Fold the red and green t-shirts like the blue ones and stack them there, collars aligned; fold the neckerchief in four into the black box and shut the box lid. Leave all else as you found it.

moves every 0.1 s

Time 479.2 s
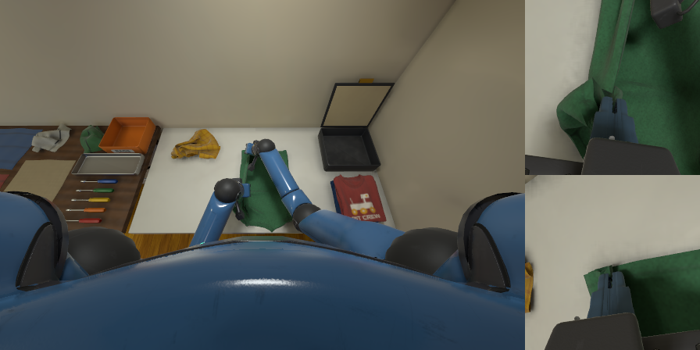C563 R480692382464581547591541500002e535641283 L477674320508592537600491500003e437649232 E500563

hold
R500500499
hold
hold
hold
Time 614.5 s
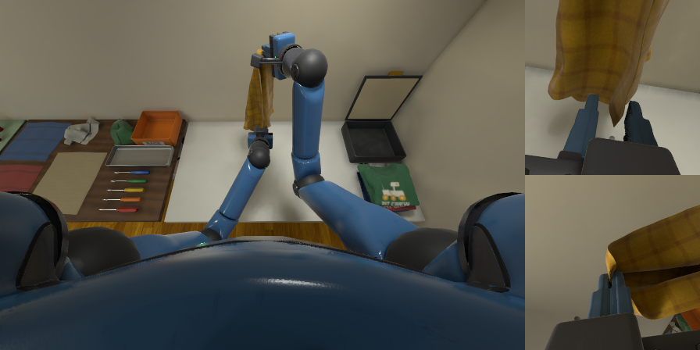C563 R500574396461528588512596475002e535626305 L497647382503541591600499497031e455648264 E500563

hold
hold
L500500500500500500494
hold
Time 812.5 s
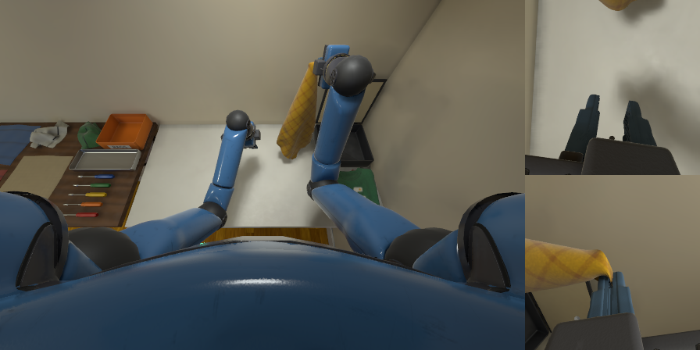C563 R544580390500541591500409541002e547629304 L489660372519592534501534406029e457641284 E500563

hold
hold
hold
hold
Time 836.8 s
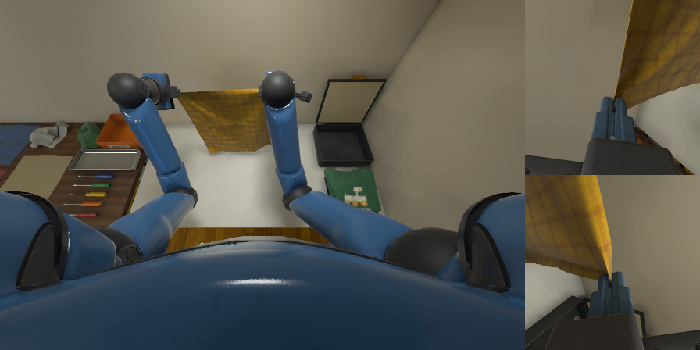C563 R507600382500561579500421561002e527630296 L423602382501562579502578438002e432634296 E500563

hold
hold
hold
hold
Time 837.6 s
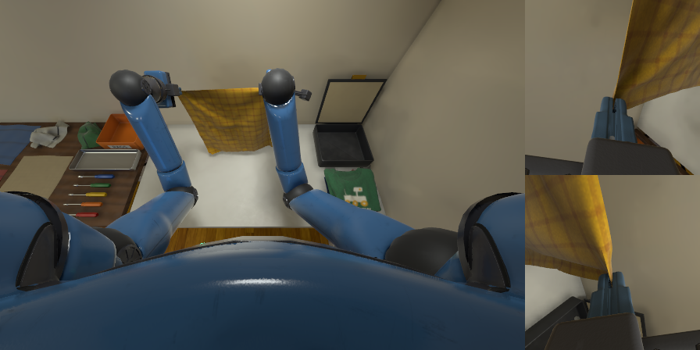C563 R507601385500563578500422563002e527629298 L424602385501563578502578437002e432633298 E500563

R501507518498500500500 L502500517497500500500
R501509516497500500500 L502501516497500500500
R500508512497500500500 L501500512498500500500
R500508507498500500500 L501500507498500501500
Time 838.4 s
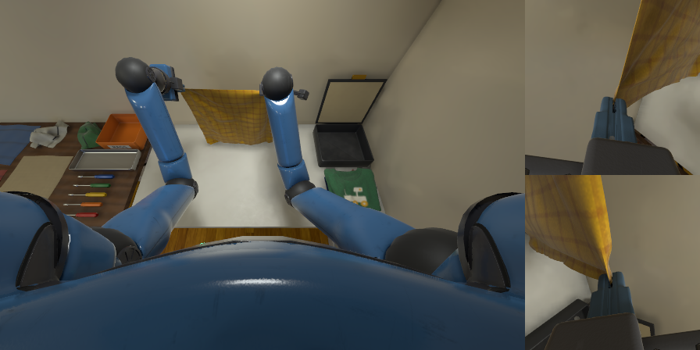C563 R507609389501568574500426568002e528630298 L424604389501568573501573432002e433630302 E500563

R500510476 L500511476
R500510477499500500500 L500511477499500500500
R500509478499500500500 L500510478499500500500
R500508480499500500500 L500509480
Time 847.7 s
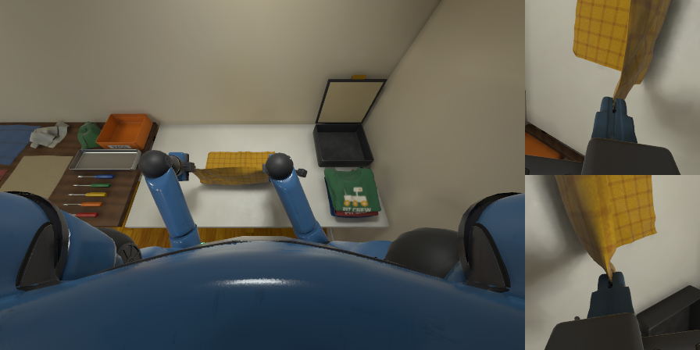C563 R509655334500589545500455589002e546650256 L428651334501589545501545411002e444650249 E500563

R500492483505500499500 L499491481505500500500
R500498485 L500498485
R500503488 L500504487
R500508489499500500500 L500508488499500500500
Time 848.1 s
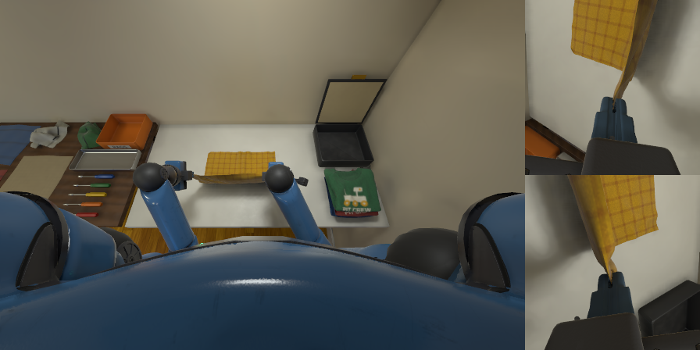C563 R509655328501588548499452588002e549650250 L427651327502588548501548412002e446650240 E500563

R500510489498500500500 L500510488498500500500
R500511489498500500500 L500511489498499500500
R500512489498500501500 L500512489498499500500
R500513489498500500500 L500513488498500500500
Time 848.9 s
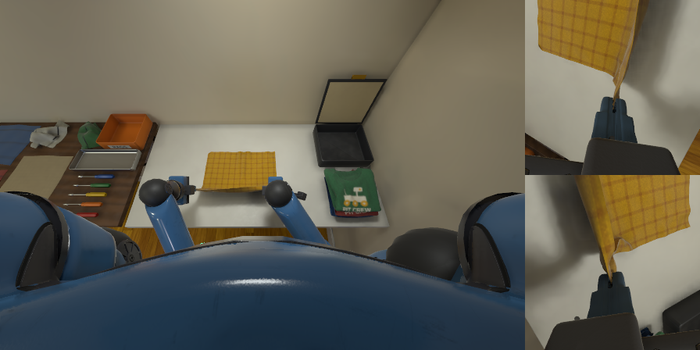C563 R509666318501590543500457590002e557650241 L428662316502591542501542409002e452648227 E500563

R500513493497500500500 L500513494498500500500
R500513496497500500500 L500512496496500500500
R500513498496500500500 L500512498496500500500
R500512499495500500500 L500512500496500500500
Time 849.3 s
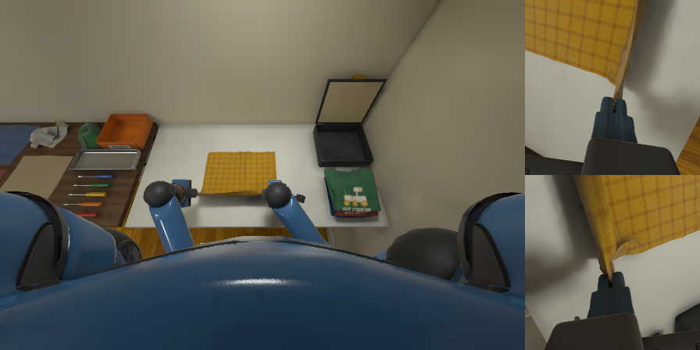C563 R509672316501593538500462593002e558650240 L428668315502593537501537407002e452647225 E500563

R500511499495500501500 L500511500495500500500
R500510499495500500500 L500510500495500500500
R500509500495500500500 L500509500495500500500
R501507504496500500500 L500508505496500500500
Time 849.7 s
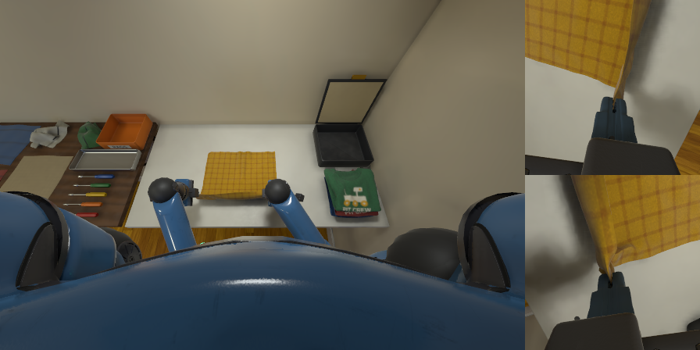C563 R509676316500595531500469595002e557650241 L428672315502595531501531405002e451648227 E500563

R501507509496500500500 L500508511496500500500
R500506514496500500500 L501507516496501500500
R499505517497500500500 L500506520497501500500
R500503516498500500500 L500505518497500500500
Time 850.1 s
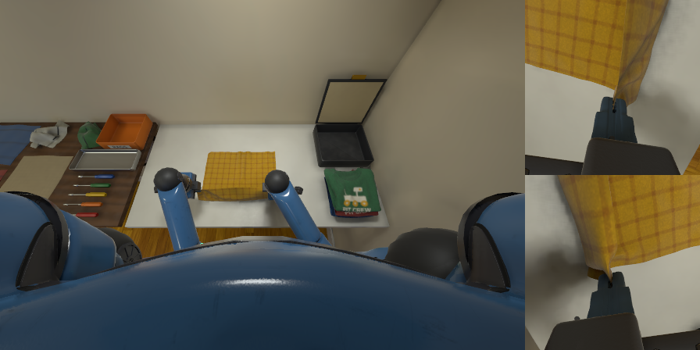C563 R509679323501597526500474597002e553650246 L428676323502597525500525403002e448650236 E500563

R500502511498500500500 L500503513
R500501505 L500500506
hold
hold
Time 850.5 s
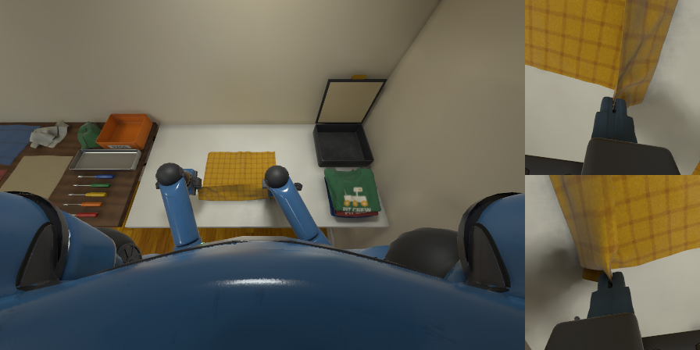C563 R509679325501597524500476597002e551650249 L428676325502597524501524403002e446650240 E500563

L500500500
hold
hold
hold
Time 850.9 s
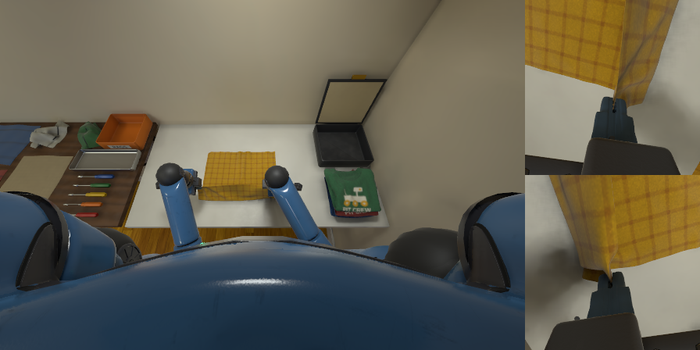C563 R509679325501597524500476597002e551650248 L428676325502597524501524403002e446650240 E500563

hold
hold
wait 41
R501499504499500500500 L500500505499500500500
R501499510498500500500 L500500511498500500500
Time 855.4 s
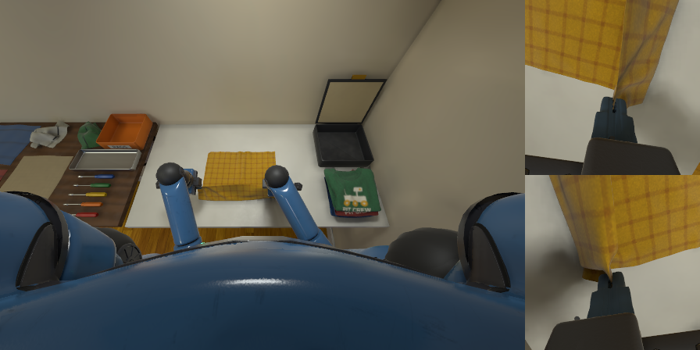C563 R510679326500597524500476597002e550650249 L428676326502597524501524403002e446650241 E500563

R501499516497500500500 L500500518496500500500
R501499521496500500500 L500500523495500500500
R501498523495500500500 L500500525495500500500
R501498523495500500500 L500501525496500500500
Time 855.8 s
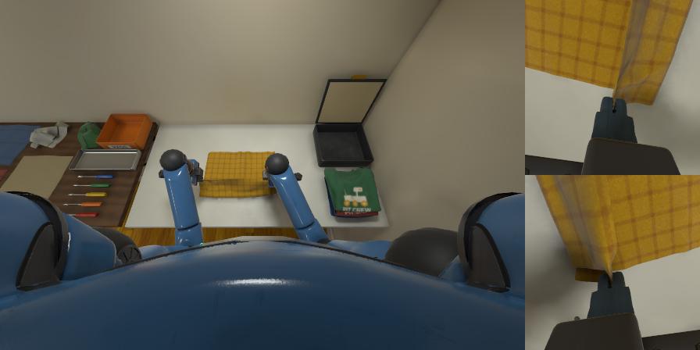C563 R510679334501598518500482598002e546649258 L428676335502598517501517402002e443650253 E500563

R500499522496500500500 L500501523496500500500
R500500520497500500500 L500500521496500500500
R500501519496500500500 L500501520496500500500
R500501519496500500500 L500502520496500500500
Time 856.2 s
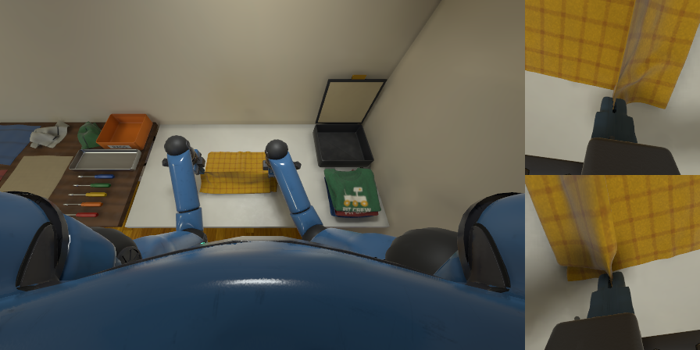C563 R510679343500599511500489599002e542647268 L428677345502599511501511401002e441648266 E500563

R500501520496500500500 L500503521497500500500
R500502520497500500500 L500503521497500500500
R500502519497500500500 L501503520496500500500
R500503518496500500500 L501504519496500500500
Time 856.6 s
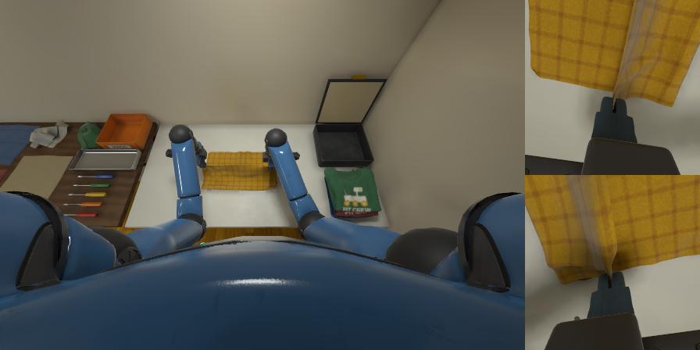C563 R510680351501600506500494600002e539644278 L428679353502600506501506400002e439645276 E500563

R500504519496500500500 L500505519496500500500
R501504519496500500500 L500506519496500500500
R500506518496500500500 L500507519497500500500
R500508518497500500500 L500509518497500500500
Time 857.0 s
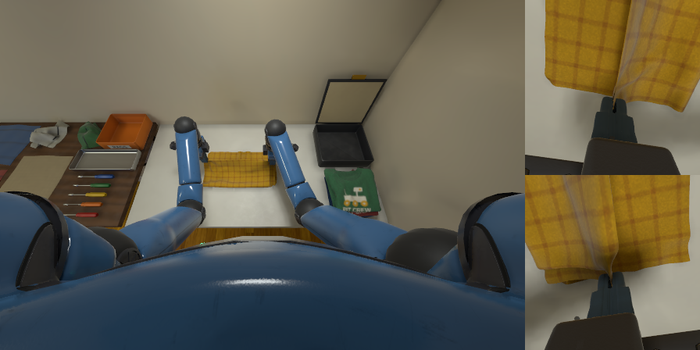C563 R510683360501600499500501600002e537639287 L428682363502600499501499400002e438641286 E500563

R500508517497500500500 L500510517496500500500
R500508516496501500500 L500510517496500500500
R500509515496501500500 L500510516497500500500
R501509514497500500500 L500509514497500500500
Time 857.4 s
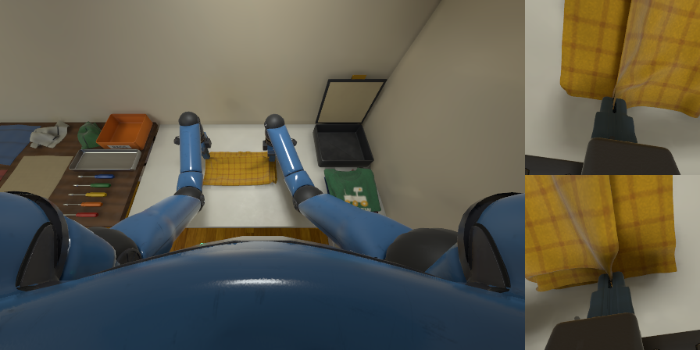C563 R510687368501600493500507600002e535633296 L428687371502600493501493400002e438635296 E500563

R501509514497500500500 L501509514496501501500
R500509513497500500500 L501510513496501501500
R500509512497500500500 L500511512497500500500
R500508511497500500500 L500510512497500500500
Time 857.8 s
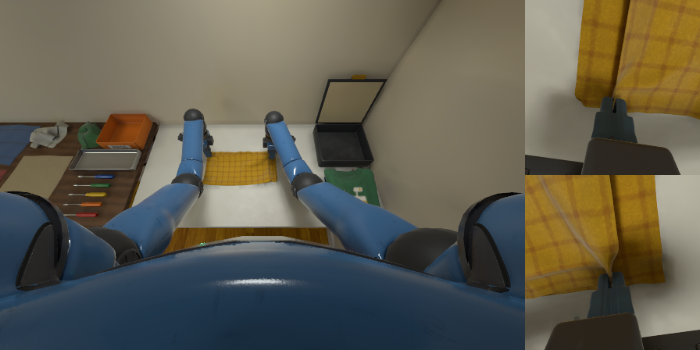C563 R510691374501599487500513599002e534626305 L428691376501599487500487401002e437628305 E500563

R500506509497500501500 L500507509498500500500
R500504506 L500505506499500500500
hold
R500500500
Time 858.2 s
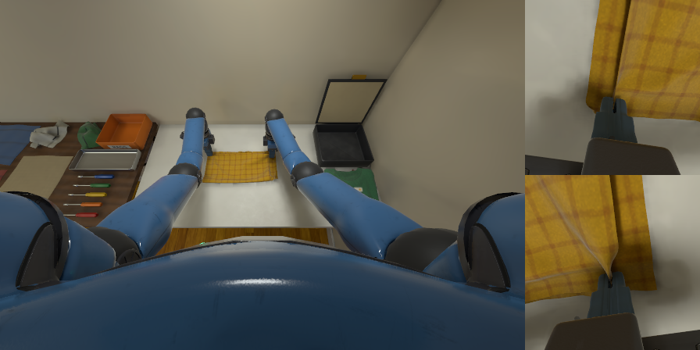C563 R510693376500599484500516599002e533621310 L428694379501599485500485401002e437623310 E500563

hold
hold
hold
R500501499
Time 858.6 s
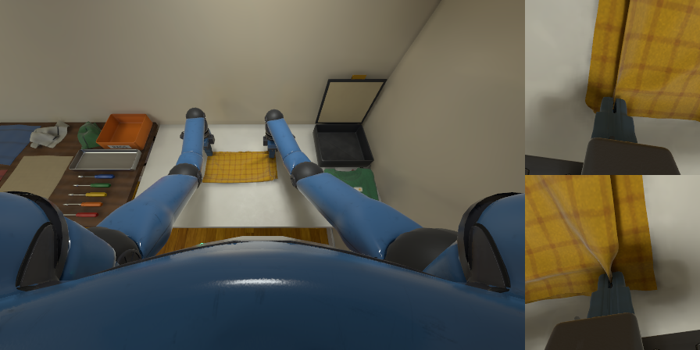C563 R510693377500599485500515599002e533621310 L428694379501599485500485401002e437624310 E500563

L500501499
R500501498 L500502498
R500501498500500500506 L500501498500500500510
R500501500 L500500500500500500507
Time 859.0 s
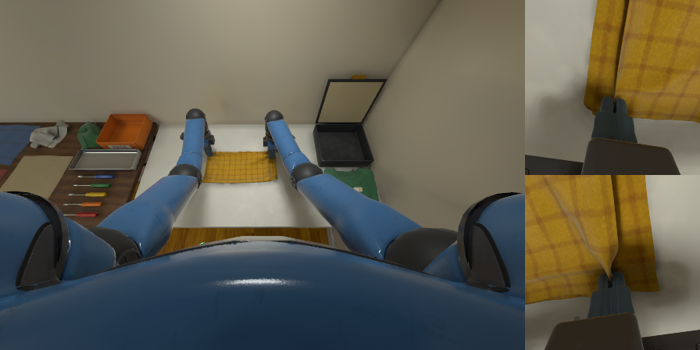C563 R510694376500599485500515599002e533622310 L428695379501599485500485401002e437624309 E500563

R500500502500500500512 L500500502500500500513
R500499504 L500500504
R500500504500500500513 L500500504500500500510
R500499504 L500499504
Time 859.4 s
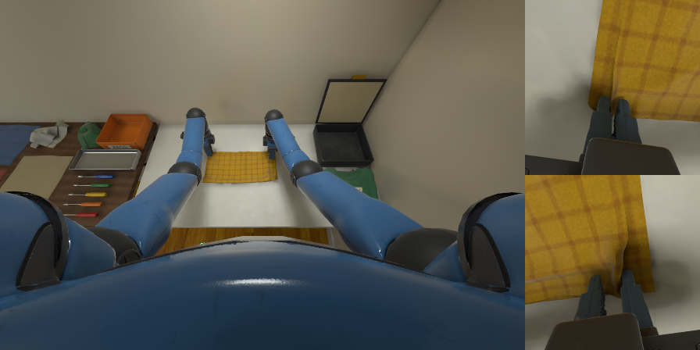C563 R510694377500599485500515599022e533620311 L428695380501599485500485401014e437622311 E500563

R501499504 L500499504500500500509
R501498504 L500498504
R500497503 L500497503
R499496503 L500496503
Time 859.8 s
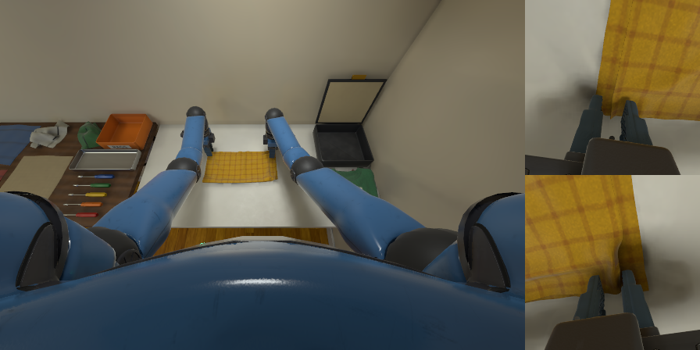C563 R510693379500599485500515599022e532617313 L428694382501599485500485401023e436620313 E500563

R500495502500500500503 L500495502
R500492501 L500492501
R500490501500500500504 L500490500500500500503
R500488500 L500489500
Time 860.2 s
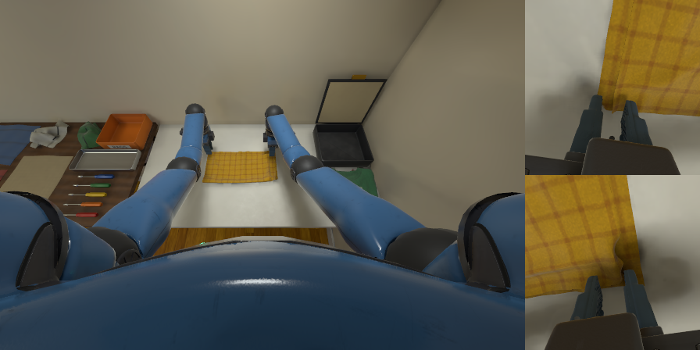C563 R510690380500599485500515599026e532617313 L428691383501599485500485401023e436620313 E500563

R500487500 L500487500500500500505
R500487500 L500487500
R500488500500499500503 L500488499500499500504
R497491499501497500500 L502489496501496500500
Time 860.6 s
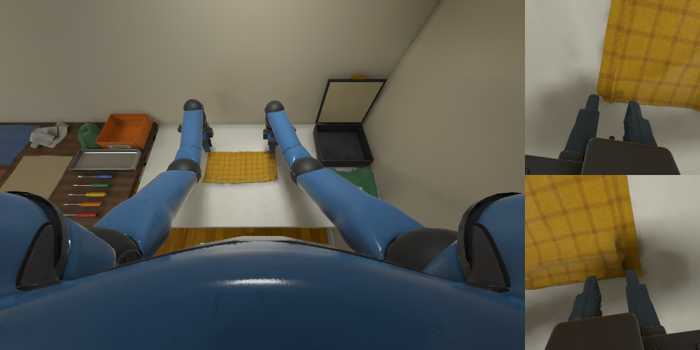C563 R510685380500599485500515599029e533618313 L428685383501599485500485401029e437621312 E500563

R494493499502495500500 L504490491503494500500
R493495499503493500500 L506492488504492500500
R493496499503492500500 L506493487505490499500
R492497499503492500500 L506494487505490499500
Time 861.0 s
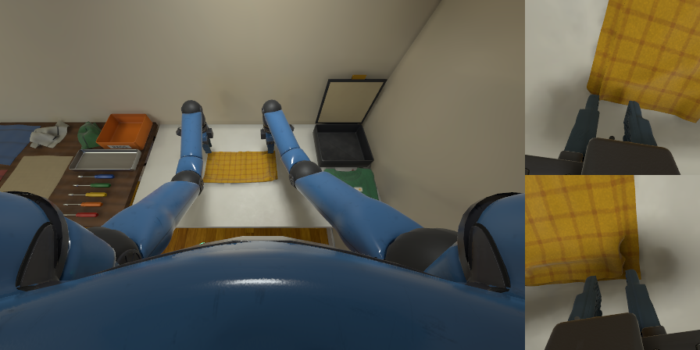C563 R507682380501599489490511599029e531620310 L430682378503600491512491401029e438629304 E500563

R492497499503491500503 L507495486505490500503
R492498499504490501500 L508495486505489500500
R490498499504490501500 L509495484505488499500
R489498499504489500500 L509495483506487499500
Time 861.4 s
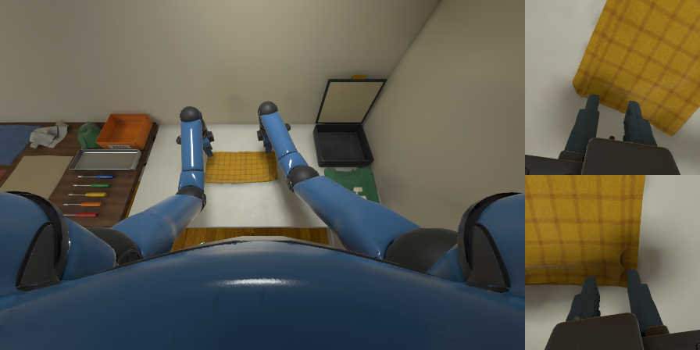C563 R503682379502600495475506597032e530623307 L434679372505600500529499404030e439636294 E500563

R489497499504489500500 L509495483506487500500
R490498499504489500500 L509496483505487500500
R489498499504488501500 L510497483505487499500
R489498499504488501500 L510497483505487499500
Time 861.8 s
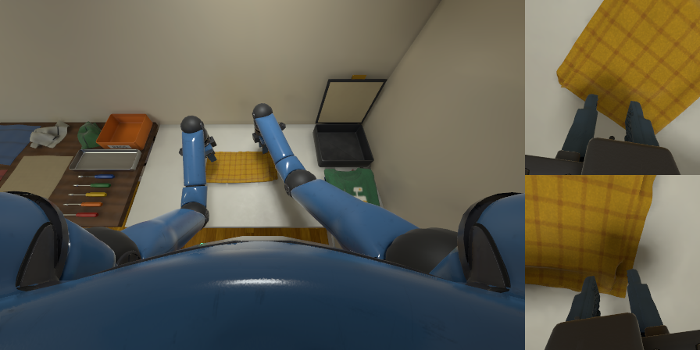C563 R498681379502600501459500591032e528625305 L438678364504599510548507412032e442643282 E500563

R489498500504488500503 L510497484505487499500
R490499499503489500500 L510497485504488499500
R490499499503489500500 L509498486503489499503
R491500499503489500500 L509499487503489499500
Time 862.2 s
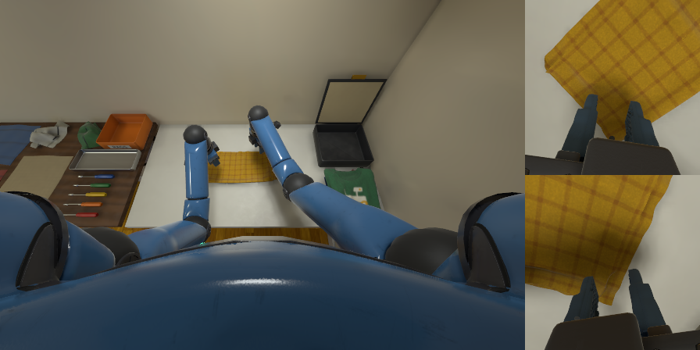C563 R494680379501600507443495582035e526626302 L442676358503598518564512424032e443646272 E500563

R491500499502490500500 L509499488503489499500
R490499499502490499500 L510499488503489498500
R490500500502489499500 L510501489502490498500
R491501500502489499500 L510501490501490498500
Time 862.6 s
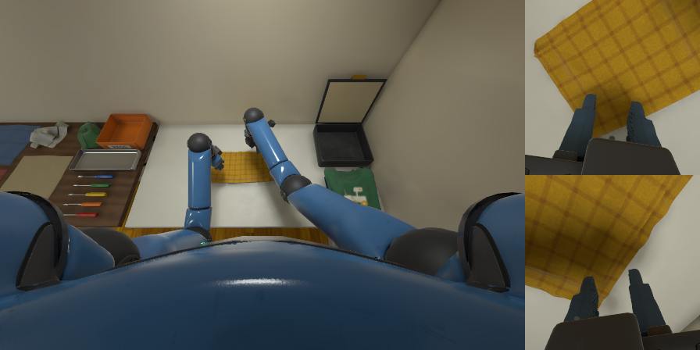C563 R490680379501600510430493571035e525626301 L446676353501597522576513436035e445648265 E500563

R491501499502490499500 L510501490501490498500
R490501499502489499500 L511502489502490497500
R490502499502488498503 L512502489502490497500
R490502499502488498500 L512503489502490497500
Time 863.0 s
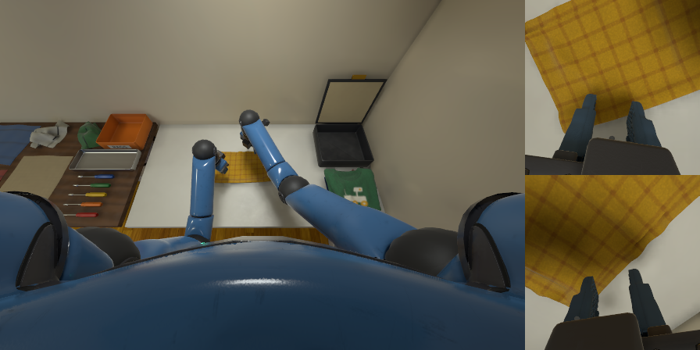C563 R485681378501599513419493558035e523626300 L451677348501597525585512449035e445649259 E500563

R489502499501488498500 L512503490502489497503
R489502499502488498500 L513503490502489497500
R490503499502488498500 L513503490502490497500
R490504498502488498500 L513504490502490496500
